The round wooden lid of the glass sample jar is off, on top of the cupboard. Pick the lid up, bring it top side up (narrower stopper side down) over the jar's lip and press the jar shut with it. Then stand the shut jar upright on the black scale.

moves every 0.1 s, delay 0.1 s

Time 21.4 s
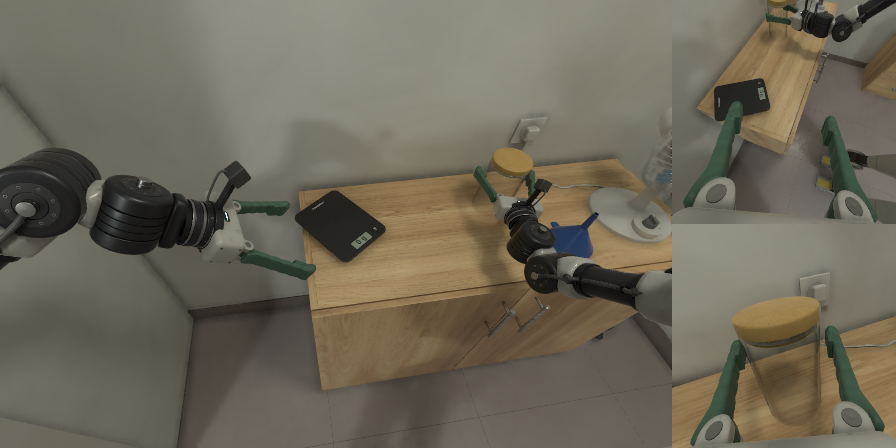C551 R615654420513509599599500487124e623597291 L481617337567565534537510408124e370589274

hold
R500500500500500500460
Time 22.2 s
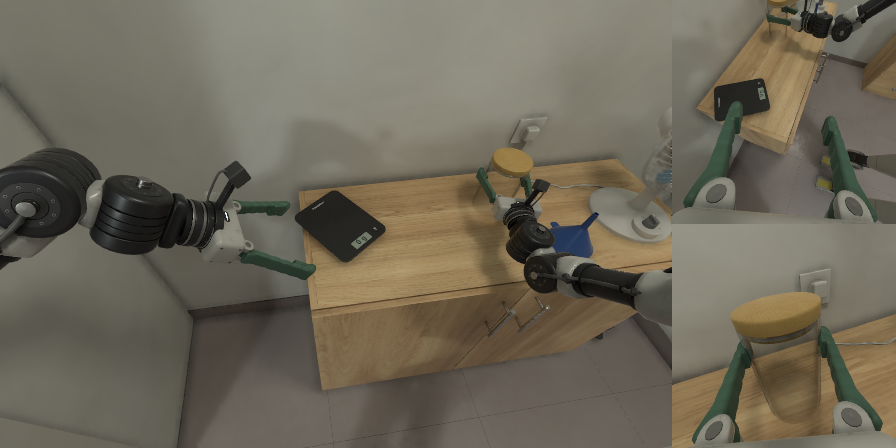C551 R615655420513510599599500487103e623596292 L482617337567565534537510408124e370589274

hold
hold
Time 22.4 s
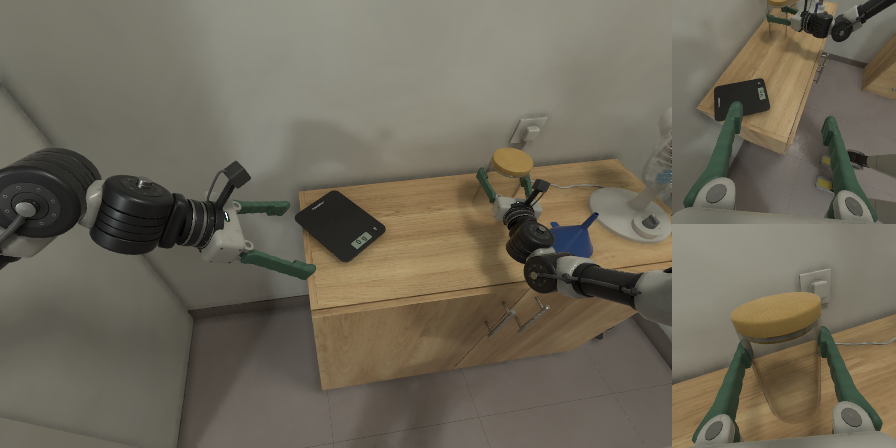C551 R615655420513510599599500487102e623596292 L482617337567565534537510408124e370589274

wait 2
R492485499500498500500
R482471497500496500500
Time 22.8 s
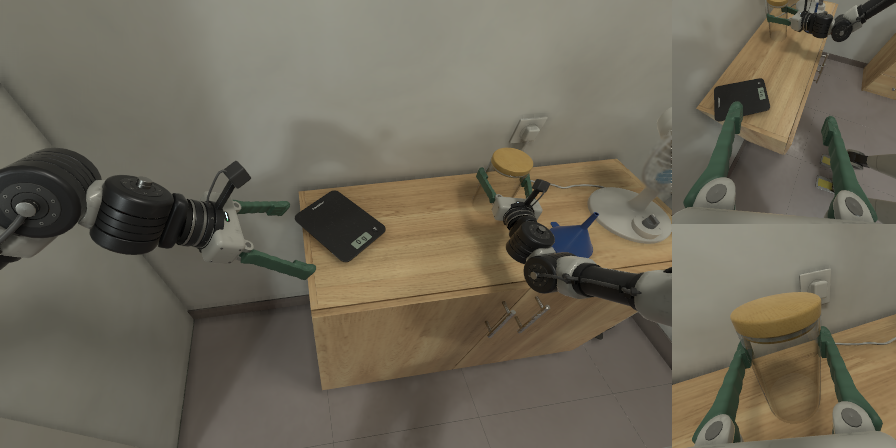C551 R614655420513511599599500487102e623596291 L482617337567565534537510408124e370589274

R468470496500493501500
R454482493501490501500e506489503
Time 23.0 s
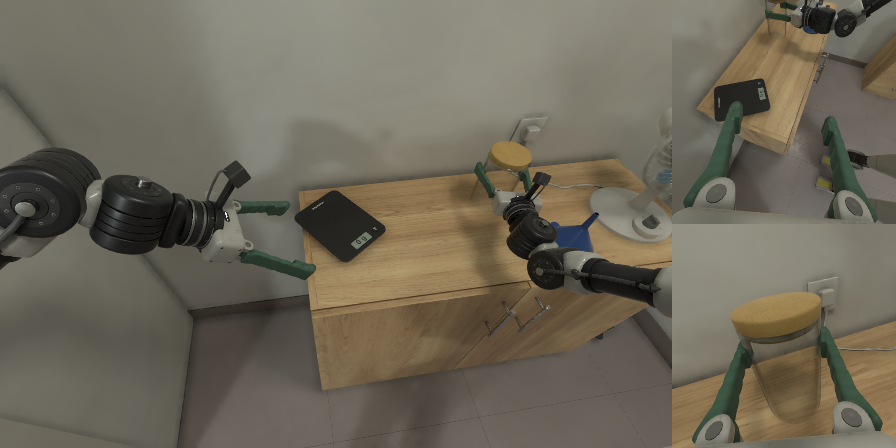C551 R609648419509511599600500491102e628593291 L481617337567565534537510408124e370589274

R446492492501489500500
R445497493501489500500
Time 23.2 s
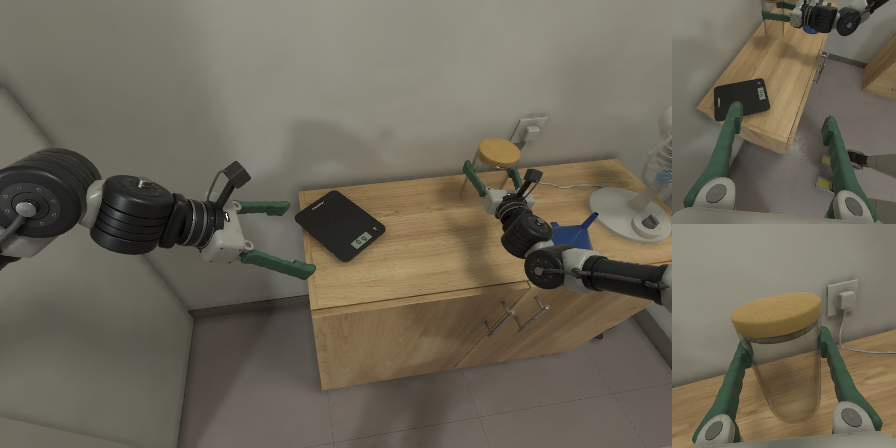C551 R598646418501511599600500499102e629590292 L481617337567565534537510408124e370589275

R445499493500489500500
R444498492500489500500
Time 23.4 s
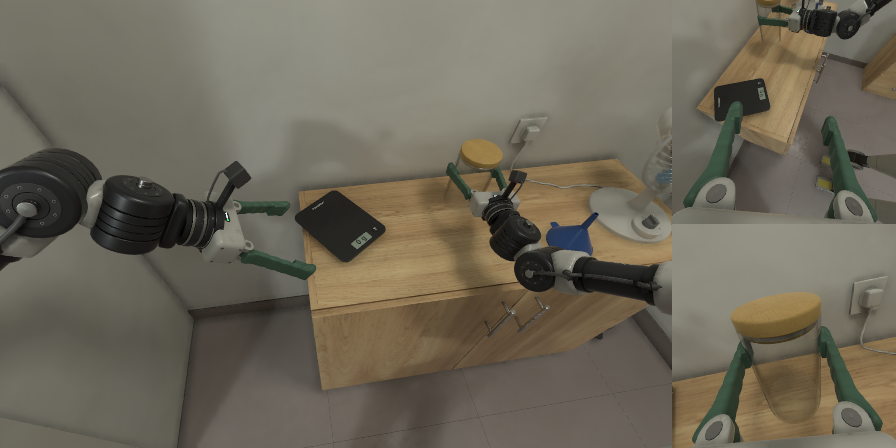C551 R586646416493511599600500507102e628591292 L482617337567565534537510408124e370589274

R444498491500489500500
R445499491500489500500e488503509
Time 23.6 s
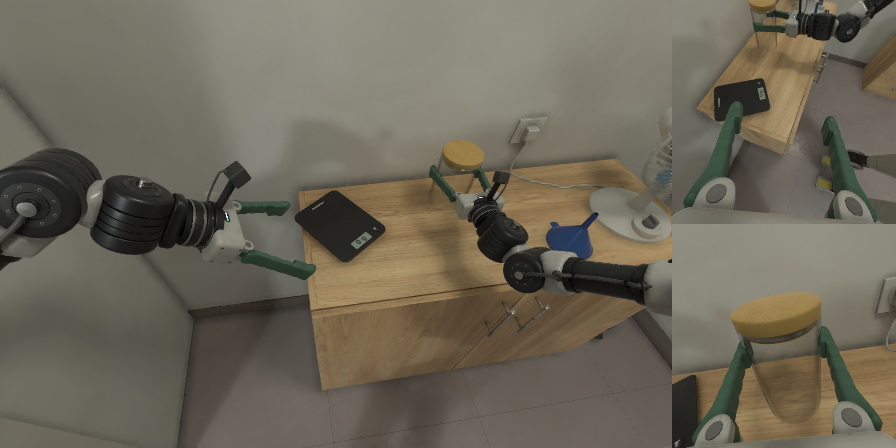C551 R574645415485511598599500515102e626591294 L481617337567565534537510408124e370589274

R444499492500489500500e486502510
R445499492500489500500e485503510 L500500500
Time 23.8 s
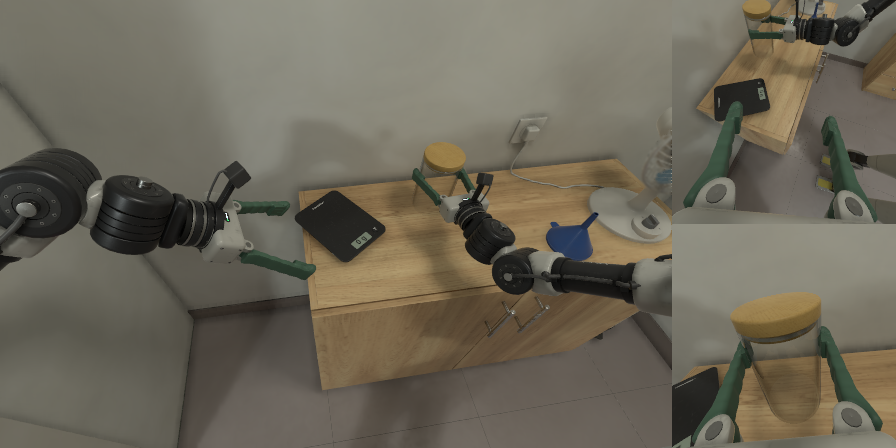C551 R562645413477511597597500523102e624592295 L481617337567565534537510408124e370589274

R444499491500489500500e484504510
R445500490500490500500e482504510
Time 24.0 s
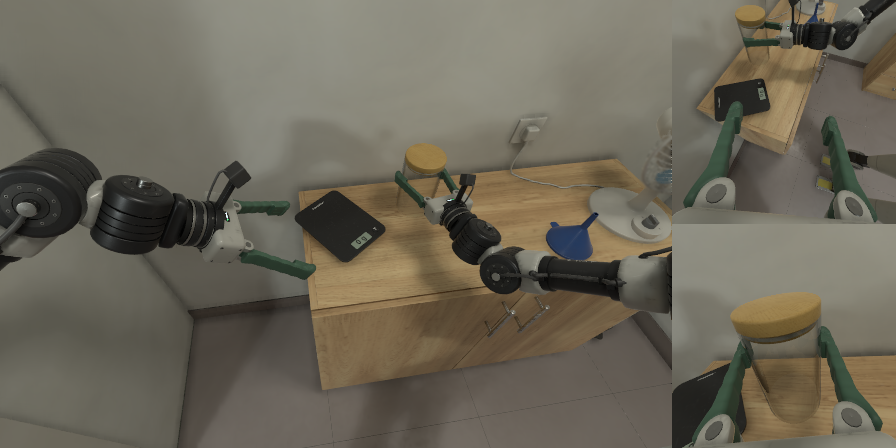C551 R550645412470511595595500531102e620593297 L482617337567565534537510408124e370589274

R445498491500490500500
R445498492500490500500
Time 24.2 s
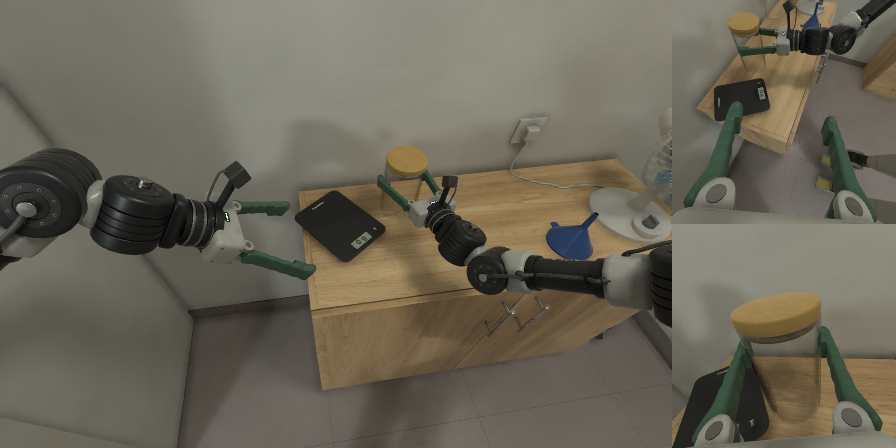C551 R537645410462510592593500538102e616594300 L481617337567565534537510408124e370589274

R445500491500490500500
R445499490500490500500
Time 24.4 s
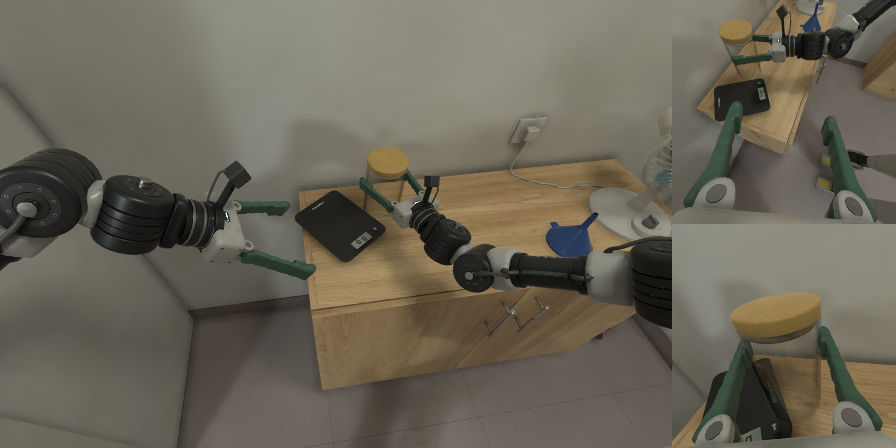C551 R525645408456510589589500545102e612595302 L482618337567565534537510408124e370589274

R446499491500490500500
R447500491500490500500e475501512
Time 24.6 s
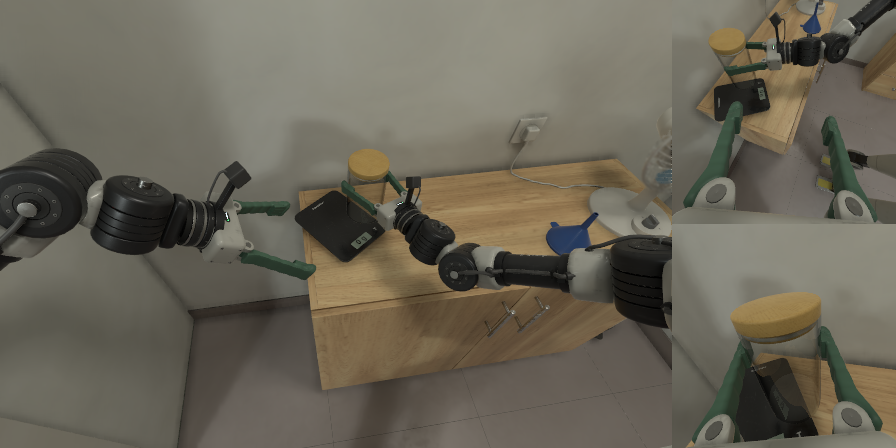C551 R513645406449510585586500551102e607596303 L482618337567565534537510408124e370589274

R456504492500492500500e476501510
R468507495500494500500e479504505
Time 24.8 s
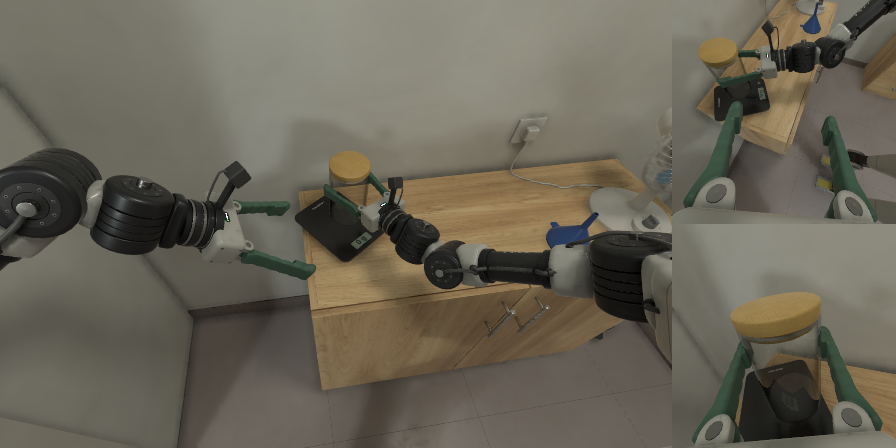C551 R502645404443510582582500557102e601597306 L482617337567566534537510408124e370589274

R482509497500496500500
R492510498
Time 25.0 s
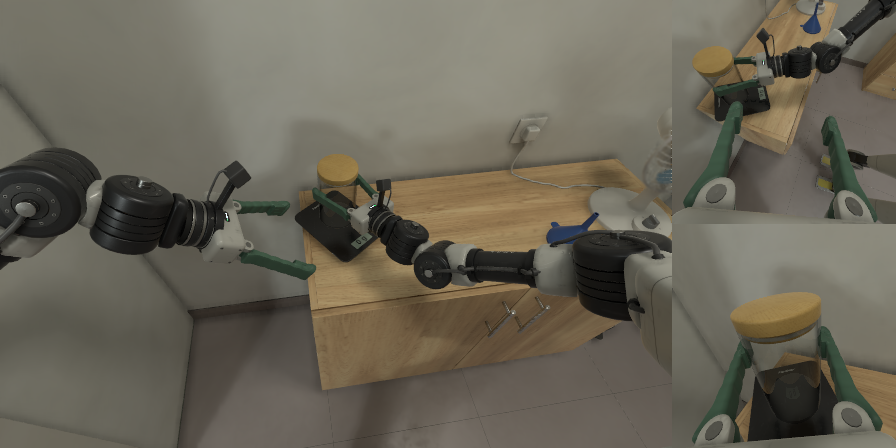C551 R496647403440510579580500561102e596598307 L482617337567565534537510408124e370589274

R498508499
R500505499
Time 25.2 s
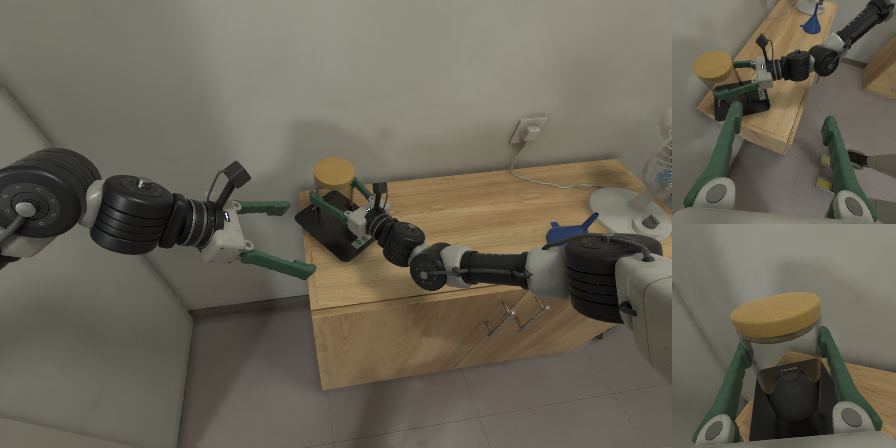C551 R495650403439510579579500561102e593599307 L482617337567565534537510408124e370589274

hold
hold
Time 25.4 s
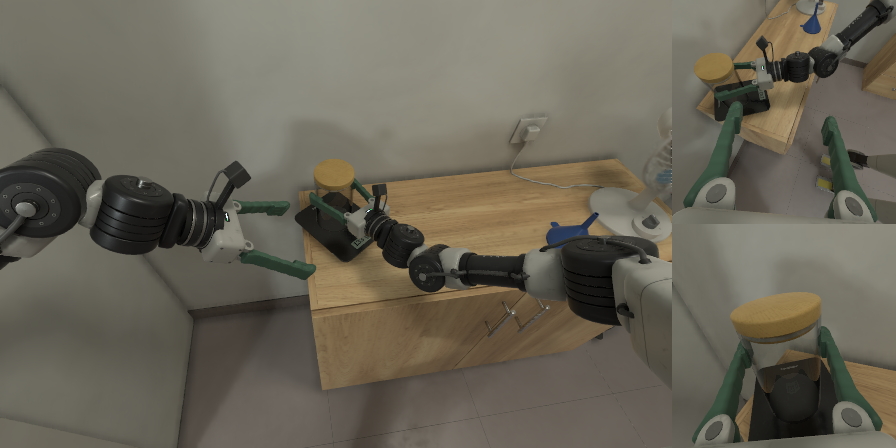C551 R495650403439510579579500561102e593600306 L482617337567565534537510408124e370589274

R501501500499500500522
hold
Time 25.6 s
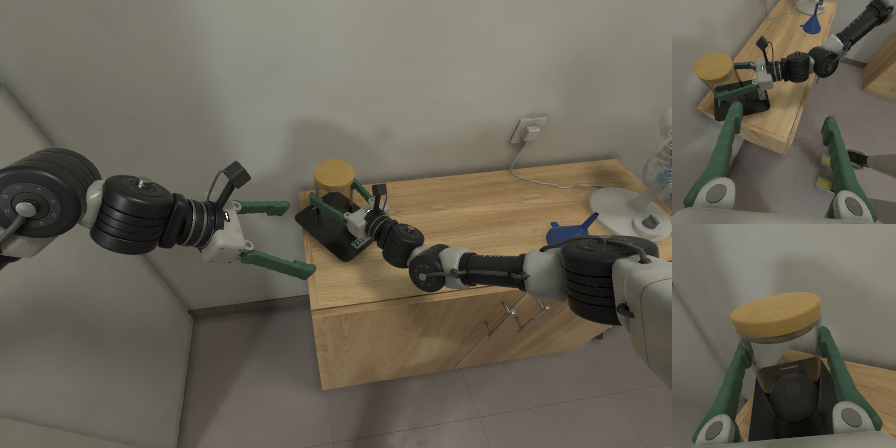C551 R495651403439510579579500561102e593600306 L482617337567565534537510408124e370589274

R501501499500500500500
hold
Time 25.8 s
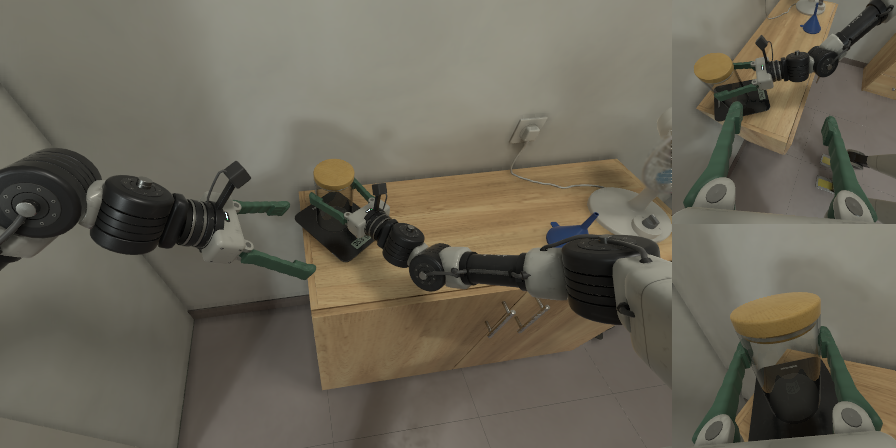C551 R495651403439510579579500561108e593599307 L482617337567565534537510408124e370589274

R500501500
hold
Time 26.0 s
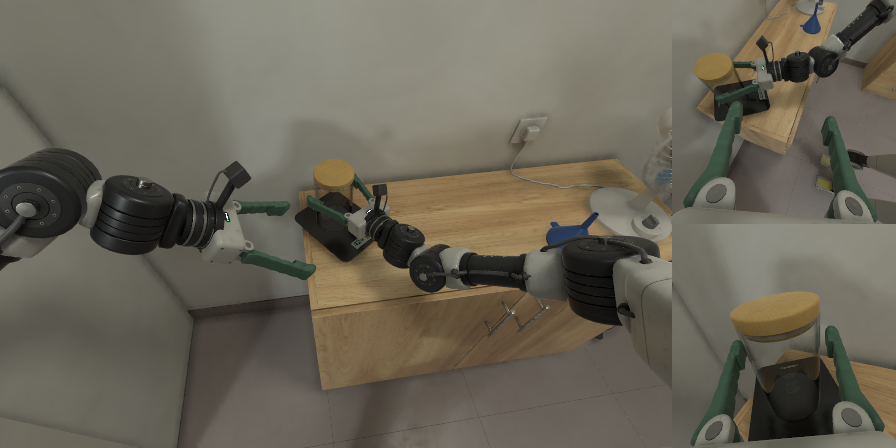C551 R495651403439510579579500561124e593600306 L482617337567565534537510408124e370589274

R504496494499500499500
R512488484498500498500
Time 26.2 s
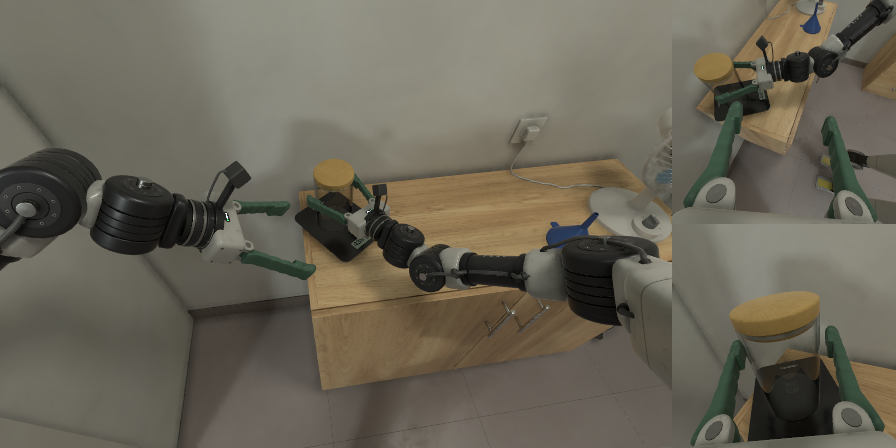C551 R495651403439510579579500561124e593600306 L482617337567565534537510408124e370589274

R520482476497500498500
R524479470496500497500
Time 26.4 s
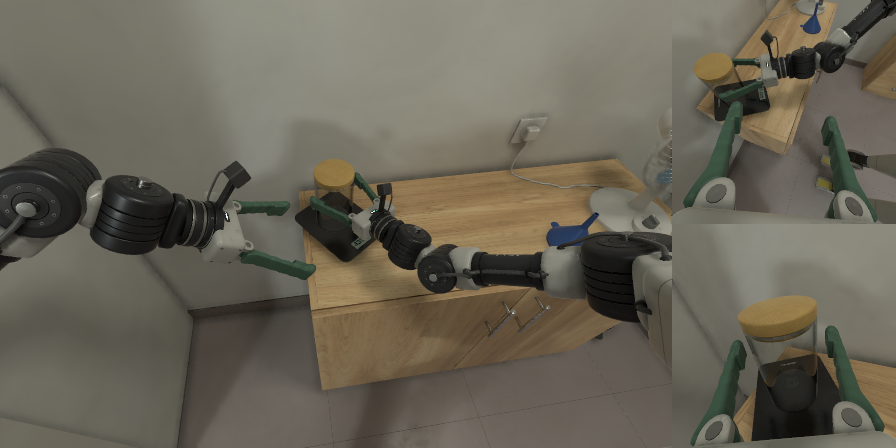C551 R499647399440513579579500561124e599597306 L482617337567565534537510408124e370589274

R525477468496499497500
R525476468496499497500
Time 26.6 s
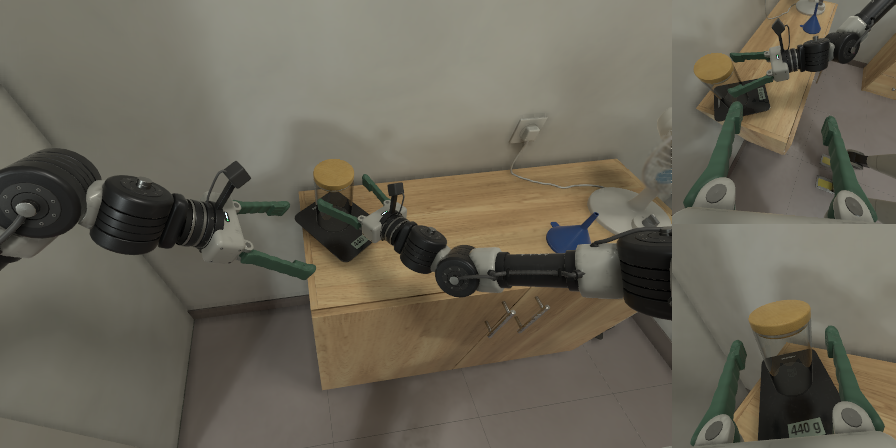C551 R504643392440517578580500561124e608593305 L481617337567565534537510408124e370589274

R523479470496499497500
R518483476497499497500e528480493
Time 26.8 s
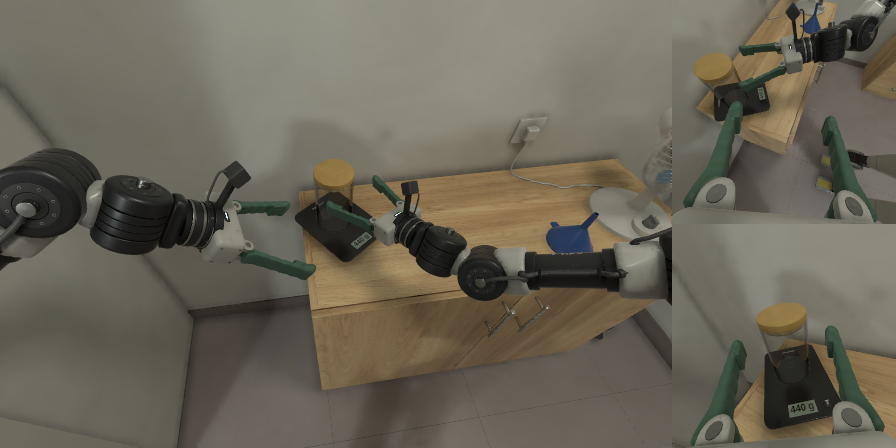C551 R509638385441521578579500561124e618588303 L482617337567565534537510408124e370589274

R511489485498500499500e517486496
R505496494499500500500
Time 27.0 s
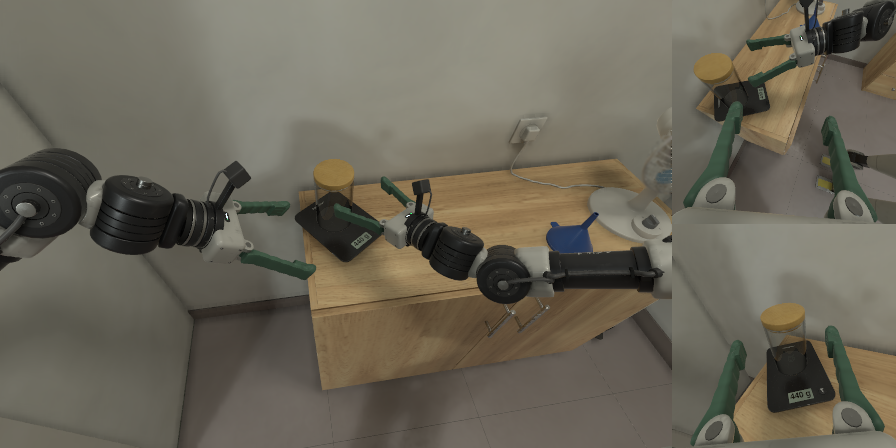C551 R513634380441524577579500561124e624584301 L482617337567565534537510408124e370589275

hold
hold
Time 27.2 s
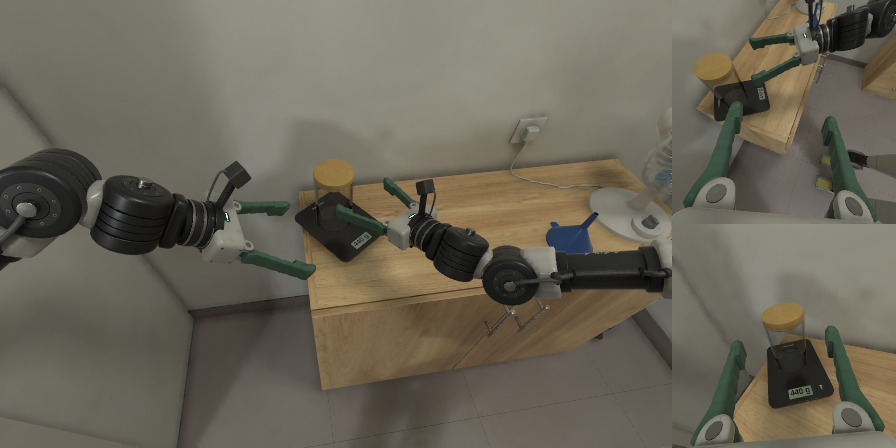C551 R514634379441524577579500561124e626583301 L482617337567565534537510408124e370589274

hold
hold
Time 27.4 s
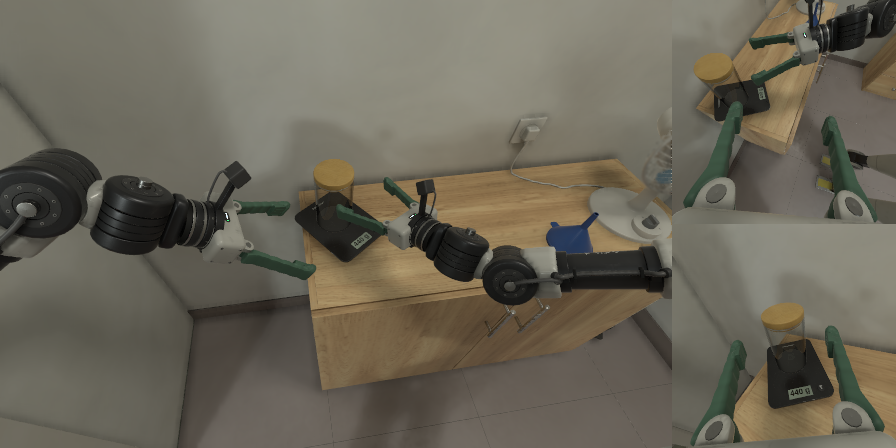C551 R514634379441524577579500561124e626583300 L482617337567565534537510408124e370589274

hold
hold
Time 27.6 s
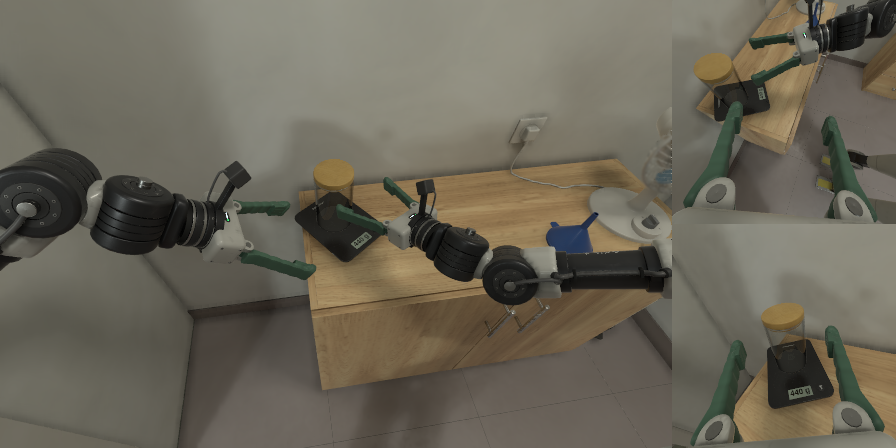C551 R514634379441524577579500561124e626583301 L482617337567565534537510408124e370589274

hold
hold
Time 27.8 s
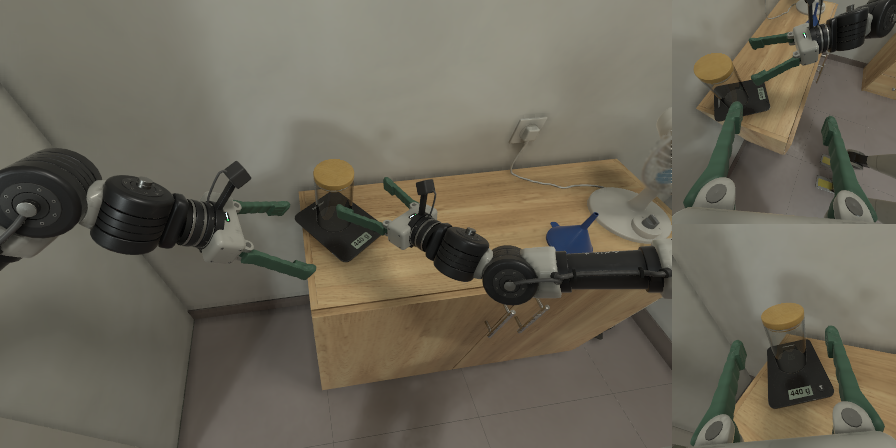C551 R514634379441524577579500561124e626583301 L482617337567565534537510408124e370589274

hold
hold
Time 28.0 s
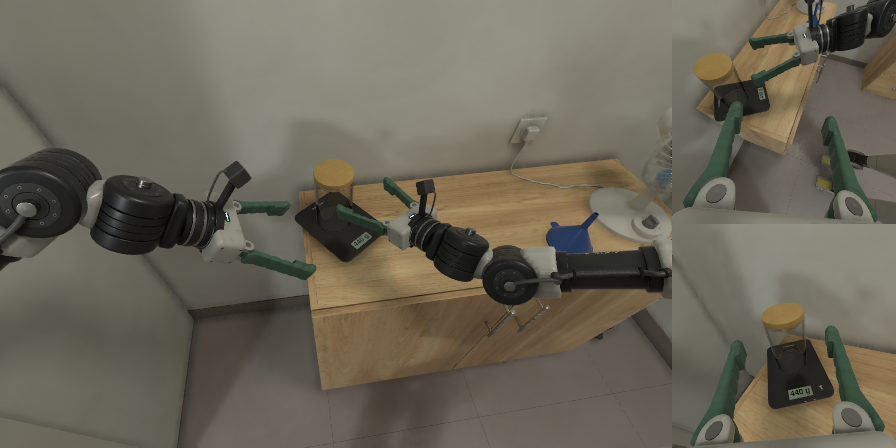C551 R514634379441524577579500561124e626583301 L482617337567565534537510408124e370589274

done
